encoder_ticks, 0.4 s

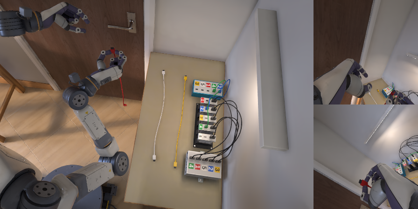R joints 37 13 -33 126 -30 -82 129, 604 -121 1282, 91 42 3, 42 -91 -1, 4, tips 16 32 107, 18 57 109, 7 45 62, -10 43 56, -22 42 51. L joints 95 36 -69 109 51 -63 107, 603 -5 1343, 31 -75 -59, -95 -24 -20, 10, tips 15 -29 124, 15 -64 125, 7 -44 74, -10 -40 66, -21 -39 60. Torso joints 771. Base. Camera 205 -489 2000, 37 17 -91, 49 -87 4
2475,2193,1671,3483,1703,1113,3516,4,16,32,107,18,57,109,7,45,62,-10,43,56,-22,42,51,3130,2453,1269,3288,2634,1335,3270,10,15,-29,124,15,-64,125,7,-44,74,-10,-40,66,-21,-39,60,771,0,0,2048

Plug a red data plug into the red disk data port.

2585,2190,1671,3435,1682,1030,3536,0,16,43,99,23,39,95,7,45,62,-10,43,56,-22,42,50,3187,2321,1263,3152,2687,1316,3229,11,14,-29,124,15,-64,125,6,-44,74,-10,-40,65,-21,-39,60,770,0,0,2048
